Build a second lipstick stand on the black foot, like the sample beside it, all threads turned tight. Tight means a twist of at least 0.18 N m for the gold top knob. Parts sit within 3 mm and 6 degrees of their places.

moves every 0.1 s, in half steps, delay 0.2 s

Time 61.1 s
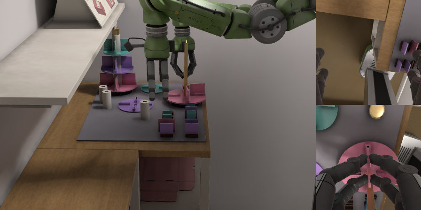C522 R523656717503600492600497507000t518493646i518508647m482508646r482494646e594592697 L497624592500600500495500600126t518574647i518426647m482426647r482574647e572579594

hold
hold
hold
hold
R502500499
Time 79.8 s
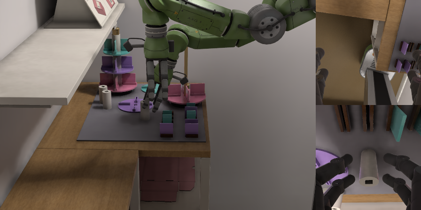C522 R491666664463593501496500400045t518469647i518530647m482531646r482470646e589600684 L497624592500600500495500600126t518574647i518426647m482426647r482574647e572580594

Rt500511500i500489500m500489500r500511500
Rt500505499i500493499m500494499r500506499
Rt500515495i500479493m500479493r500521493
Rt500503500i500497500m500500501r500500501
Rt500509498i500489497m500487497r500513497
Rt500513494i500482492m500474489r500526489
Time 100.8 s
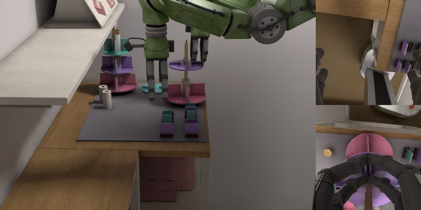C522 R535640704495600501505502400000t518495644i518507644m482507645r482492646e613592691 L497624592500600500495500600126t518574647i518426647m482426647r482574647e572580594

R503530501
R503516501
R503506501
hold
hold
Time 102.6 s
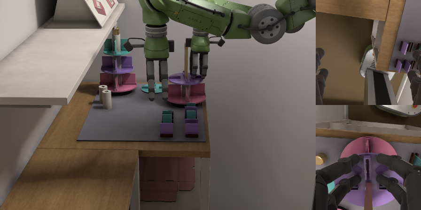C522 R535651704495600501505502400023t518481647i518519647m482519647r482480647e614596690 L497624592500600500495500600126t518574647i518426647m482426647r482574647e572580594

R517476471500504500500t500505499i500493498m500492498r500507498
R517488445499506498500t500512495i500484493m500484493r500516493
R506496419497508499500t500502499i500497499m500497499r500503499
R487508394497508499500t500496501i500505502m500506502r500495502
R468514382t500493504
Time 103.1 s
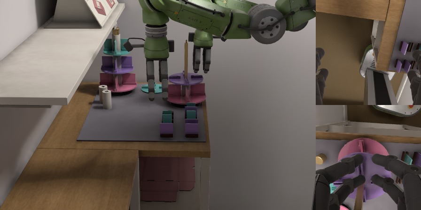C522 R538645698495600502502502400006t518488645i518510644m482509644r482490644e617595690 L497624592500600500495500600126t518574647i518426647m482426647r482574647e572580594

R448518378498504501500t500496502i500506503
R438520381t500499501
R433520384
R429522386
R429524386
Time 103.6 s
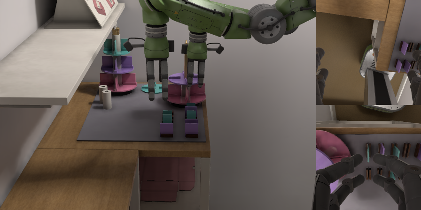C522 R527650665496600502497501400014t518485647i518515647m482515646r482485646e600597686 L497624592500600500495500600126t518574647i518426647m482426647r482574647e572580594

R432526387498502501500
R438530395
R445534404496502502500
R463534427
R478530453
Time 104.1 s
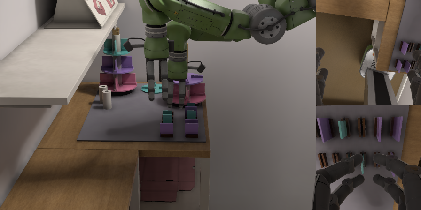C522 R509657636496600502496502400014t518485647i518515647m482515646r482485646e578592670 L497624592500600500495500600126t518574647i518426647m482426647r482574647e572580594

R492520479
hold
hold
R501498502498500501500
R501500502e501516502
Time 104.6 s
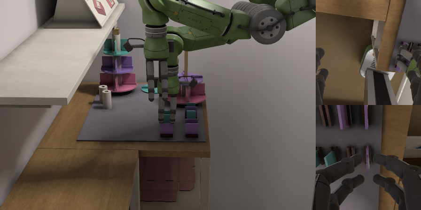C522 R505663627496600501496501400014t518485647i518515647m482515646r482485646e573590666 L497624592500600500495500600126t518574647i518426647m482426647r482574647e572580594

R501510502e501516502
R502522504498500501500e501510502
R501522502
R504522503
R501510502
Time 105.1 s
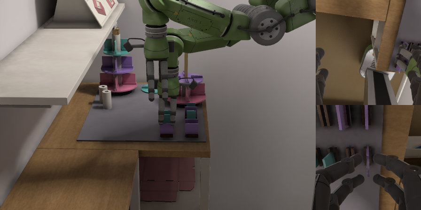C522 R505665627495600500496500400014t518485647i518515647m482515646r482485646e574593667 L497624592500600500495500600126t518574647i518426647m482426647r482574647e572580594

hold
hold
Rt500503500i500497500m500498501r500502501
Rt500505500i500495500m500496501r500504501
Rt500505500i500495500m500495500
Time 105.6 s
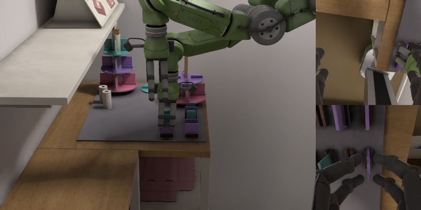C522 R504668627495600499496499400014t518485647i518515647m482515646r482485646e573593667 L497624592500600500495500600126t518574647i518426647m482426647r482574647e572580594

Rt500505500i500494500m500494500r500506500
Rt500505500i500494500m500494500r500506500
Rt500505500i500494500m500494500r500506500
Rt500503499i500495498m500495498r500505498
R503500501t500508496i500488494m500488494r500512494
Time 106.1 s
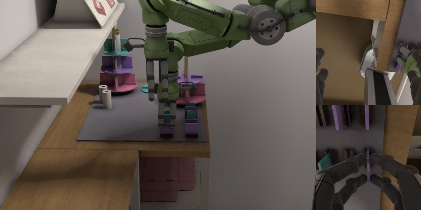C522 R504668627495600499496499400001t518492647i518509648m482509648r482491648e573593667 L497624592500600500495500600126t518574647i518426647m482426647r482574647e572580594

Rt500512493i500481489m500481489r500519489
Rt500514492i500480489m500480489r500520489
Rt500513493m500481490r500519490
hold
hold
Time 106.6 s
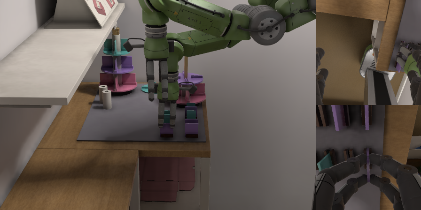C522 R505668627495600499496499400000t518493646i518507646m482507647r482493646e573593667 L497624592500600500495500600126t518574647i518426647m482426647r482574647e572580594

hold
R503488501
R503478501
R503470505501502502500
R505466511500506500500
R512454528500516500500
R517444547500530500500
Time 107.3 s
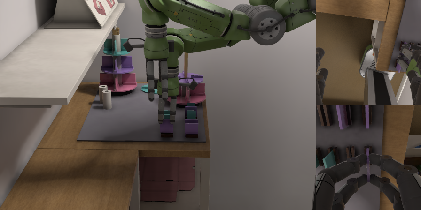C522 R505664628494600500495499400000t518493646i518507646m482507647r482493646e574593667 L497624592500600500495500600126t518574647i518426647m482426647r482574647e572580594

R525442572500548500500
R531440592500560500500
R537444605499568498500
R538448611501570497500
R539456613501572497500
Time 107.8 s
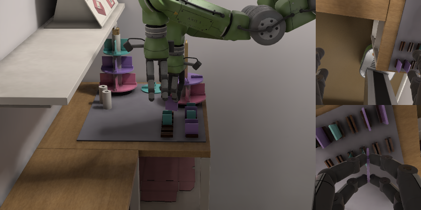C522 R511648647494600501453498412000t518493646i518507646m482507647r482493646e585596678 L497624592500600500495500600126t518574647i518426647m482426647r482574647e572580594

R537460613501574497500
R538466615501574497500
R536470616502574499500
R534480608502570499500
R530488595502562499500
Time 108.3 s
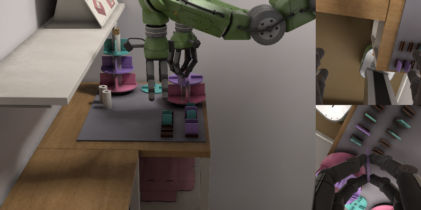C522 R520638677496600503409498459000t518493646i518507646m482507647r482493646e596597687 L497624592500600500495500600126t518574647i518426647m482426647r482574647e572580594

R523504573502546499500
R516514550502530499500
R508512525502516499500
hold
hold
